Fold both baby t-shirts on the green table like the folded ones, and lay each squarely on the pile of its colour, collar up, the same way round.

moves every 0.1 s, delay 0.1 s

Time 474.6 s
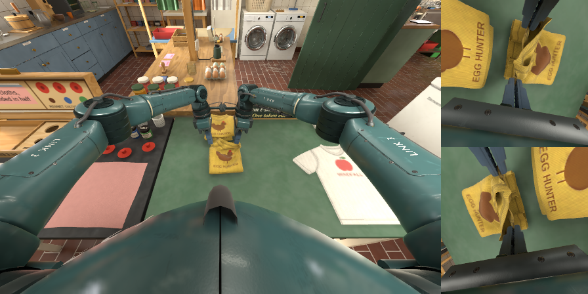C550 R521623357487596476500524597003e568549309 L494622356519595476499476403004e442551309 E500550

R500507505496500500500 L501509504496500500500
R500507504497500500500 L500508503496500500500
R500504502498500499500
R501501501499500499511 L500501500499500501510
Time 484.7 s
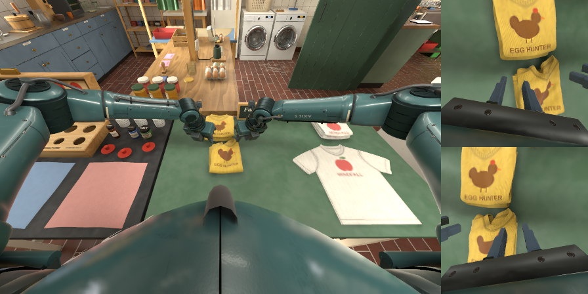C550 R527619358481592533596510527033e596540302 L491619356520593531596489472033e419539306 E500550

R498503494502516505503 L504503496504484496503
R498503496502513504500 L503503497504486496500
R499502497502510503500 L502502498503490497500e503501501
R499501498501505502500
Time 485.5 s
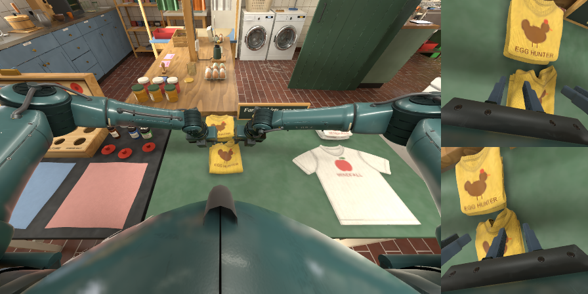C550 R526621356483590540598516507036e597543301 L492621355517590540598484492036e419541306 E500550

R499503500497499501500 L502503500497499498500
R498506500494497503500 L503507501494500496500
R498510501491496506500 L504511502491500494500
R497513502489495507500 L506513502489500493500
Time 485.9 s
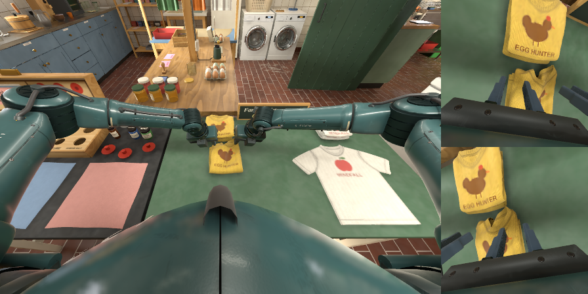C550 R525624356477592532597521509036e597544301 L493624355522592532598479494036e420543306 E500550

R498516502492497505500 L505516501492500495500
R497518502496498503500 L503517501497500497500
R498516501 L501515500
R499511500500500500500 L500511501500500500500
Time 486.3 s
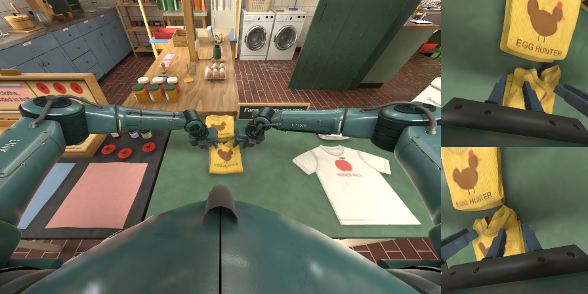C550 R524631357471593524596527510036e595549301 L495630355527593526596473496036e421548306 E500550

R500506500 L500506500
R501502500
hold
hold
hold
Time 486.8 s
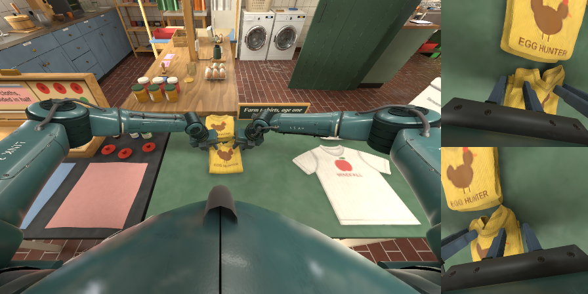C550 R524632357472593524596527510036e594550301 L495632355526593525596474496036e422549306 E500550

hold
hold
L500500501
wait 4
R500501500
R499502501 L501502500
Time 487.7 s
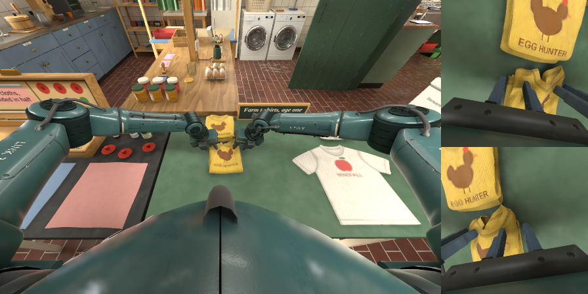C550 R524632357472593524596527510036e594550301 L495632356526593525596474496036e422549306 E500550

R499503501
R499503501 L501503501
R499503500
R499502500 L500502500
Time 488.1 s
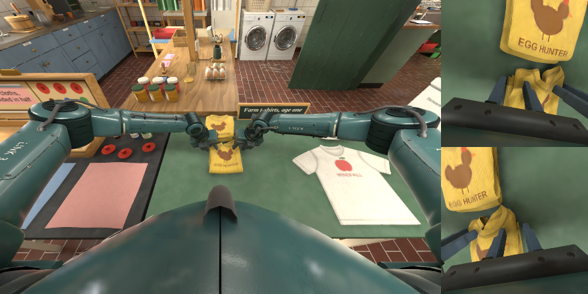C550 R524633357472593524596527510036e594551301 L495633356526593525596474496036e423550306 E500550

R499502501 L500502501
R499503501 L500503501
R499503501 L501503501
R499502501500500500493 L501503501500500500493
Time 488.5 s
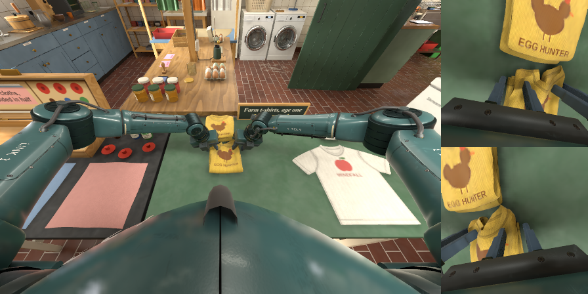C550 R524634358472593524596527510036e593551302 L495633356526593526596474496036e423550306 E500550

R499502501
L500502500
R500502501
R500502501500500500495 L501502500500500500494
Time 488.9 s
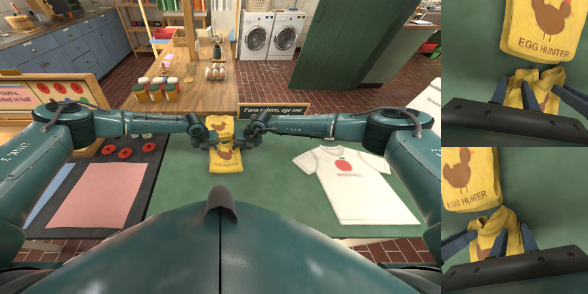C550 R523634358472593524596527510029e593552302 L495634356526593526596474496029e423550306 E500550

hold
R500502500 L499502501
hold
R500503501 L499503501
hold
R500503501500500500494 L500503501500500500495
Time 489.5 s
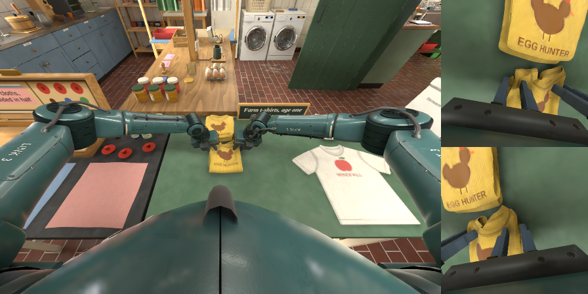C550 R523635358472593524596526510024e592552302 L496634357527593526596474496024e423551306 E500550

hold
hold
hold
R500503500500500500494 L499503500500500501493
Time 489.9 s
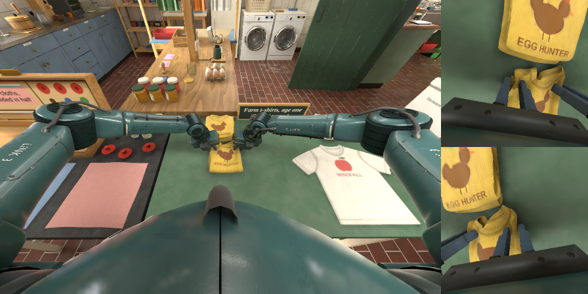C550 R523635358472593524596527510019e592552302 L496634357527593526596473496019e423551306 E500550

hold
L498503501500500501493
hold
L497505500499500501505
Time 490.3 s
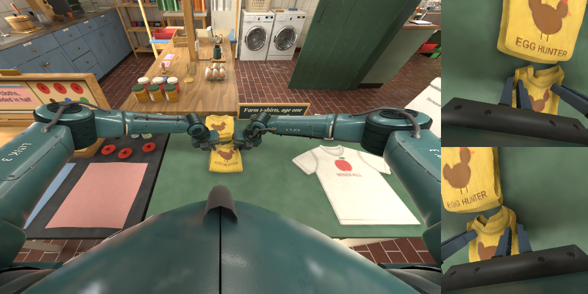C550 R523635358471593524596527510014e592552302 L496633357527593526596473495009e423551306 E500550

hold
R501504501 L497504500
hold
R501503500500500500495 L499503501500500501495
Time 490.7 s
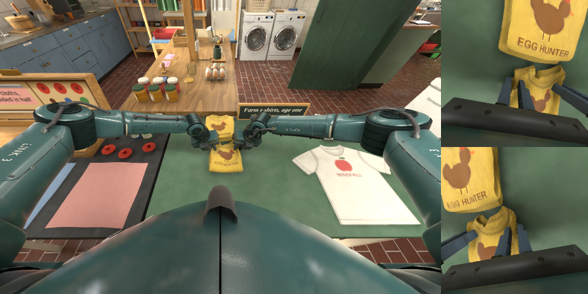C550 R523635358471593524596527510014e592552302 L496634357527593525596473496015e423551306 E500550

hold
R501504500500500499500 L499503500500500501495
L498504500
R501504500499500499497 L498504500500500501496
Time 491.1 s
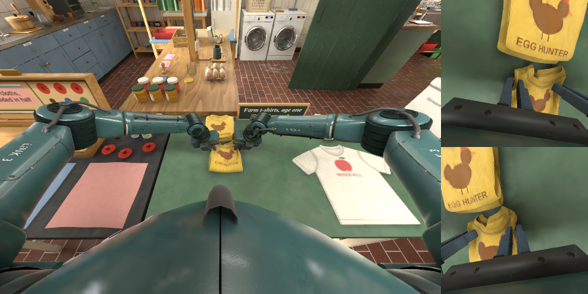C550 R523635358471592525596527510009e592552302 L496634357527593526596473496011e423551306 E500550

R501504500499500499497 L498504500500500501496
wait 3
R502504499
hold
R502505500
hold
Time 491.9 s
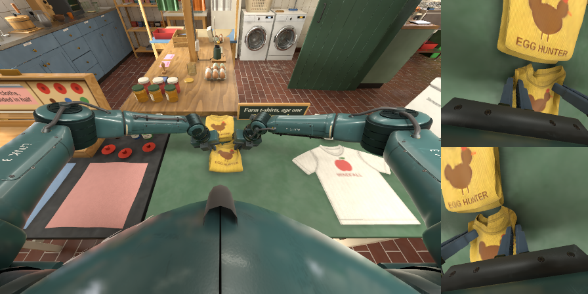C550 R523635358471593524596527510007e592552302 L496634357527593526596473495008e423551306 E500550

hold
R502504499
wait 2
R501505500
hold
R502504499
hold
R502505500
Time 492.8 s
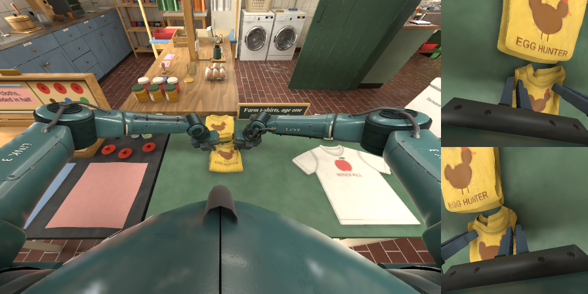C550 R523635358471593524596527510007e592552302 L496634357527593526596473495008e423551306 E500550

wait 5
R502504499
hold
R502505500
hold
hold
hold
hold
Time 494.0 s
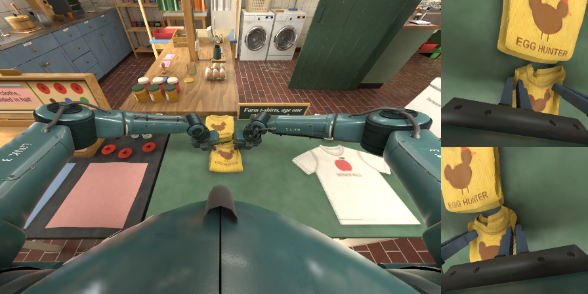C550 R523635358471593524596527510007e592552302 L496634357527593526596473495008e423551306 E500550

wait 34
R503500499500500500500 L497501500500500500500
R504495498 L496496500
R504488498501500501500 L495489500500500499500
R502482499502499503500 L495483500501501498500
R501478502503499504500 L495479502503502496500
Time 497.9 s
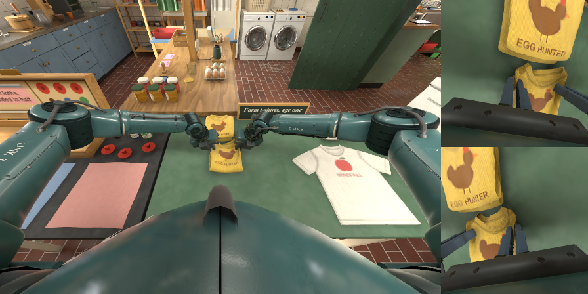C550 R524631357469592525595529511006e596550300 L495630356529592526596471495008e420549305 E500550

R500479504503499505500 L495479505504502495500
R500480506503499506500 L494480508504503495500
R500482507503499505500 L494482509504503495500
R500485507503500504500 L495485508503502496500
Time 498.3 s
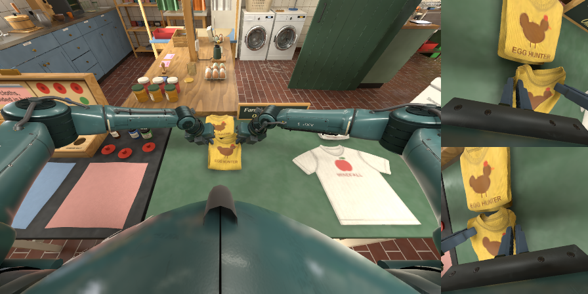C550 R524622359462588529592536514006e600548298 L493622358537588530593465490008e414546303 E500550

R500489506502500502500 L495489506502501498500
R501494504501500501500 L497494504501501499500
hold
hold
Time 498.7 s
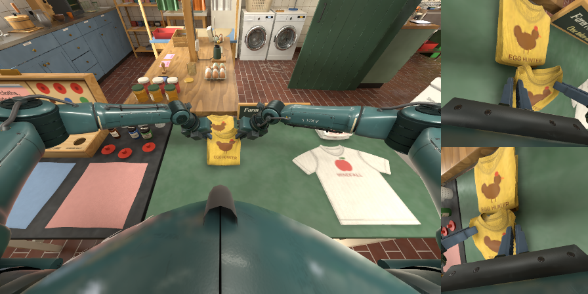C550 R523618361459586531591539515006e601547298 L492618360540586531591462487008e412546302 E500550

hold
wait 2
R500499504501500499500 L497499504501500501500
R498497508 L495497509502500500500
R496494514502500500500 L494495515502500500500
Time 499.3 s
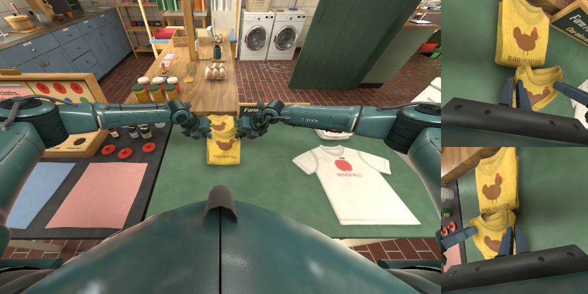C550 R522618363459585531591538515006e600547299 L492617362541585532591462486008e412546302 E500550

R495493519503499500500 L493495518502500500500e504497503
R495495521503499500500 L494496521502500500500
R496496522503500500500 L495497522503500500500
R497498522503500500500 L496498522504500499500
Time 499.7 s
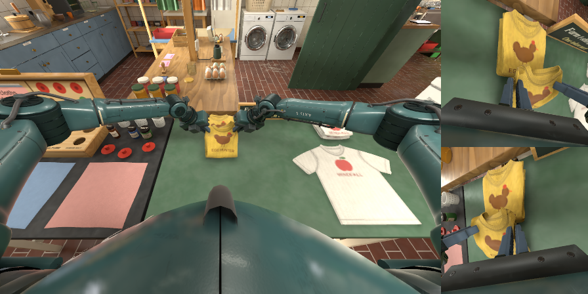C550 R520615371458584534591539518006e595548301 L490615370541584535591461485008e414545303 E500550

R498500523504500501500 L496499523504501499500
R499501523504500501500 L497501523504501499500
R500501523504499501500 L498502523504500499500
R500501523504499501500 L497502523504500500500
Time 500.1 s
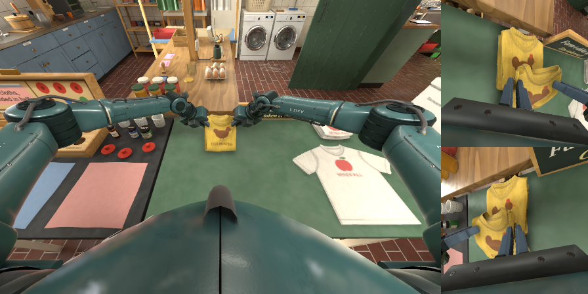C550 R519615380456581538590539520006e590550303 L489615380543581539590460482008e417549304 E500550

R500502523505500501500 L497502523504501499500
R500503523505500501500 L497503523505501499500
R501503523504500501500 L498503523505500499500
R501503523504500500500 L498504522504500500500
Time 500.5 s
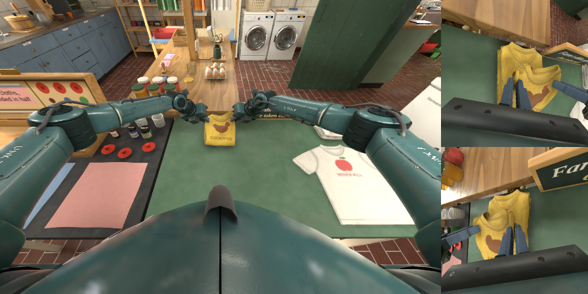C550 R518616389454578543589540523006e583554305 L489616389545578544589460479008e423553305 E500550

R501505523504500500500 L498505522504500500500
R501506523504500500500 L498507522504500500500
R501507522503500500500 L498508521503500500500
R501506518503500500500 L498507517503501500500
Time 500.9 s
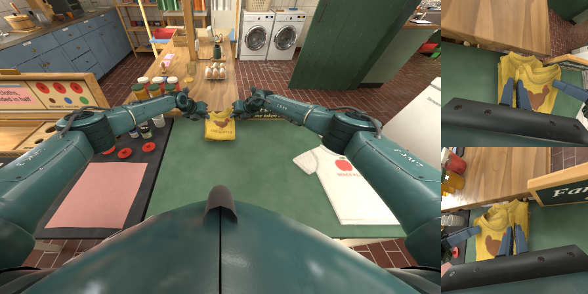C550 R518619399453575546588539526006e572558306 L489619398546575547589460477008e433557306 E500550

R502506513503500500500 L498506512
L498504506
hold
hold
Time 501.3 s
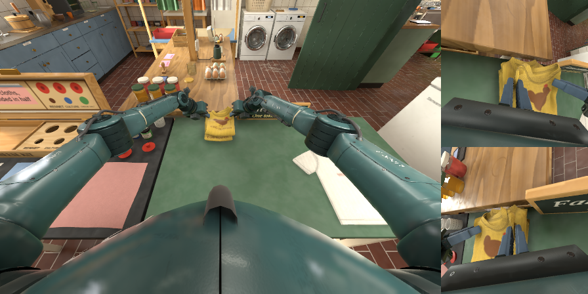C550 R518620402453574547588539527006e567559307 L489620401547574548588460476008e439559307 E500550

hold
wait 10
R502503502500500500500 L499503501
R502505502499500501500 L500506502500500500500
R502507502 L500507502500500499500
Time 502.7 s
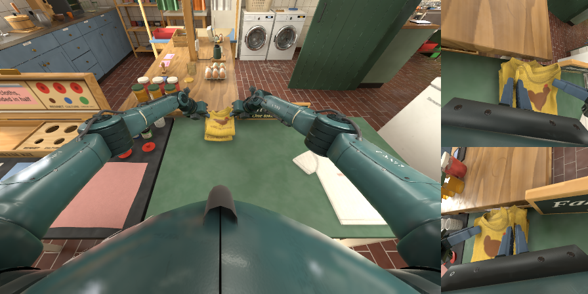C550 R518621402452574547588539527006e564559307 L489621402547574548588460475008e440560307 E500550

R502506502499499500511 L499507502500500499509
hold
R503501501 L497503500
R503498500500500500500 L498498500
